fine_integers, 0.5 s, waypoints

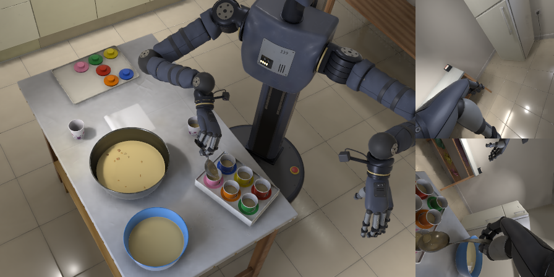R 531 -49 242, 58 -3 -81, 42 87 27, 2, tips 15 42 124, 24 63 125, 6 55 125, -10 41 61, -21 41 55. L 540 472 337, 0 0 -100, -85 -52 0, 96, tips 15 12 123, 21 -106 124, 4 -106 125, -13 -107 122, -28 -104 102. Base. Camera 1346 321 1522, -54 -24 -80, -49 87 8
53144,-4938,24167,6603,24439,1731,173,1521,4242,12419,2387,6281,12524,599,5549,12455,-990,4098,6084,-2140,4056,5509,53956,47174,33667,-27388,15382,33,9600,1504,1198,12309,2111,-10566,12424,396,-10619,12530,-1255,-10691,12154,-2815,-10437,10222,0,0,0

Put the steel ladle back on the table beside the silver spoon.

55747,-7483,22667,8088,26556,3629,0,1490,4585,12309,2342,6137,12497,699,5549,12455,-1002,4068,6107,-2105,4054,5508,53933,47234,33651,-27375,15374,-64,9600,1503,1197,12309,2112,-10565,12424,396,-10619,12530,-1256,-10691,12154,-2816,-10437,10222,0,0,9
